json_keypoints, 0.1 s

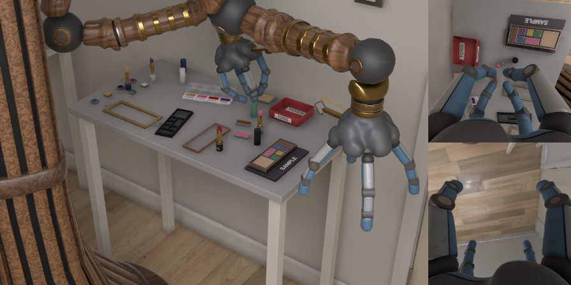R 494 -580 236, 3 0 -100, 88 -48 3, 195, tips 0 -110 179, 109 0 179, 0 109 179, -109 0 179. L 580 30 139, 29 -13 -95, -19 -98 8, 28, tips 0 24 178, 23 0 178, 0 -24 178, -24 0 178. Camera -214 -1402 1017, 36 76 -54, 90 -44 -2
{"right": {"points": [490.6, -579.8, 356.1, 399.5, -528.2, 233.5, 588.5, -631.4, 238.9], "thumb": [0.0, -109.6, 178.9], "index": [109.4, 0.0, 179.0], "middle": [0.0, 109.4, 179.0], "ring": [-109.4, 0.0, 179.0]}, "left": {"points": [546.0, 46.0, 252.4, 575.8, 6.8, 140.4, 584.8, 54.0, 136.6], "thumb": [0.0, 23.9, 178.4], "index": [23.5, 0.0, 178.4], "middle": [0.0, -23.9, 178.2], "ring": [-23.9, 0.0, 178.1]}}

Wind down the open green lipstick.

{"right": {"points": [491.5, -579.2, 356.0, 400.4, -527.6, 233.4, 589.3, -630.9, 238.8]}, "left": {"points": [569.0, 37.9, 243.0, 588.2, 5.4, 127.0, 596.0, 49.0, 124.6], "thumb": [0.0, 21.9, 177.4], "index": [19.5, 0.0, 177.4], "middle": [0.0, -20.9, 177.2], "ring": [-20.9, 0.0, 177.1]}}
